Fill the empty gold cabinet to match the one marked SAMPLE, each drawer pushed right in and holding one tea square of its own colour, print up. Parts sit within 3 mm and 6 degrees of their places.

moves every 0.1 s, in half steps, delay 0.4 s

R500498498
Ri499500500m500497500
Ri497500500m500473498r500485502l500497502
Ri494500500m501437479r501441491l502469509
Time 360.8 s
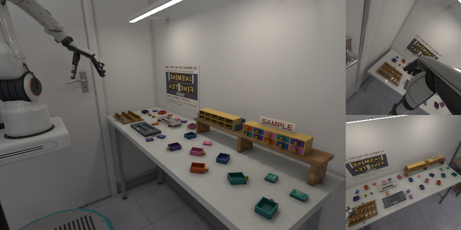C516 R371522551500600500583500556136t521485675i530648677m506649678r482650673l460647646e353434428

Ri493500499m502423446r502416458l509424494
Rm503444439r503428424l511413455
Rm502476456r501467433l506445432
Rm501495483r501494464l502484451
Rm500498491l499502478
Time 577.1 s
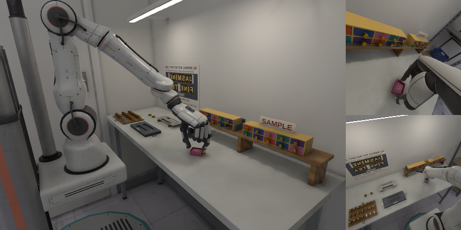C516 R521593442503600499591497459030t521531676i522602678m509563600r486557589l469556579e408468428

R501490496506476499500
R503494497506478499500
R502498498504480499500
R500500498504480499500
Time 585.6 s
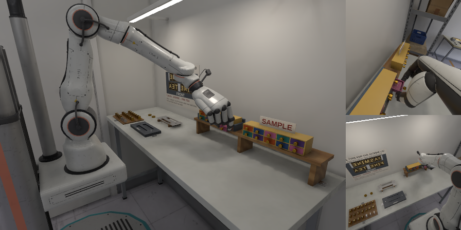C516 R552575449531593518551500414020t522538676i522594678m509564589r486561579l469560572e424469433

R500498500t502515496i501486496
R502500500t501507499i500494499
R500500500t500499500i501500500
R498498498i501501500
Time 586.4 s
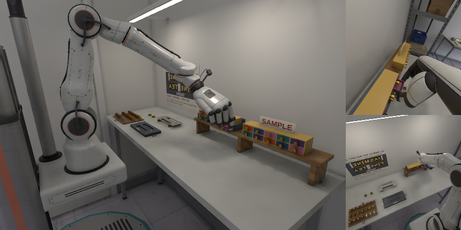C516 R553575450531593518551500414022t522537677i522595678m509564589r486561579l469560572e425469434

R482504463m500498505r500499502l500499502
R489508450m500499507
R500508455m500499507r500499502l500499502
R507506469i499501500m500499507r501496505l501497505
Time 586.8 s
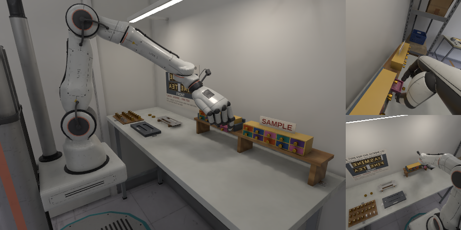C516 R551575448531593518551500414026t521534677i522598678m509564589r486561579l469560572e424469433

R511500488m500499507r500497509l501499504
R512498503m500500503
R518496510m500500503l501500502
R525494516t504503500r500500502l500500502
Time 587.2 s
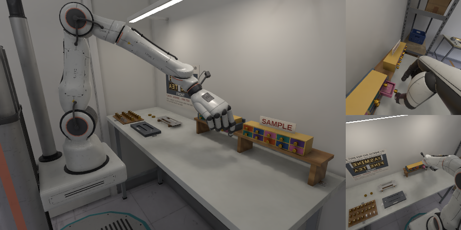C516 R550576439531593519551501414028t521532677i522600678m509563596r486560582l468559574e421469431

R531496519t507504500l500500502
R531498519t509505500r500500501l500500502
R520500513t502502500
R511498507t499500500
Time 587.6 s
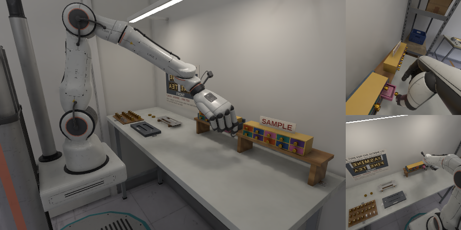C516 R553576440530593519551501414031t514529676i521601678m509562601r486557590l469557579e423469431

R505498503l501499501
Rt501499500
Rl501499501
Rt503499500
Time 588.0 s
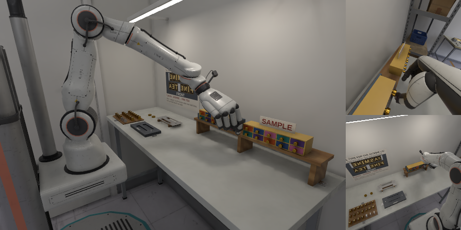C516 R558576443530593518551501414027t521533676i521601678m509562602r486557591l469557581e428470433

R498500500t503496500i500503500m500500501l500500501
R489500493t504489501i500508500m500500502r500500501l500500502
R476498486t504482500i500513500r500500502
R453498473t502483500m500500502
R434498458t499494500
R421498449t498501500
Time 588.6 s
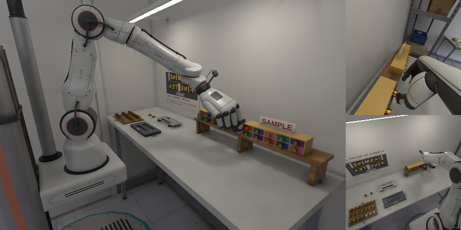C516 R558576443531593519551501414028t520532676i521601678m509562603r486557591l470556582e429470433

R421498451l501500501
R439500464
R462500477
R482500488
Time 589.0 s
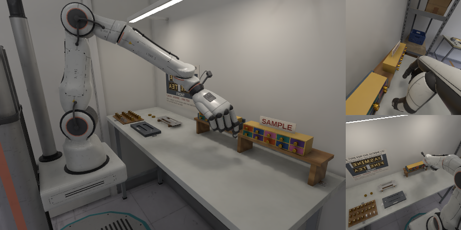C516 R549576437531593519551500414052t523515676i521614678m509561605r486557593l469556584e420468430

hold
hold
hold
R500500500
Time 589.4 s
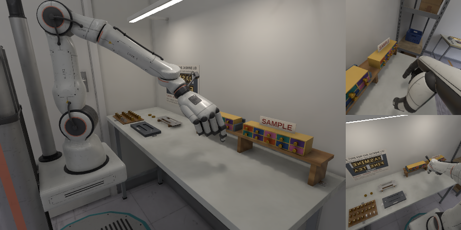C516 R536576429532593519551500414049t521518676i521614678m509561605r486557593l470556585e405468427

hold
hold
hold
hold
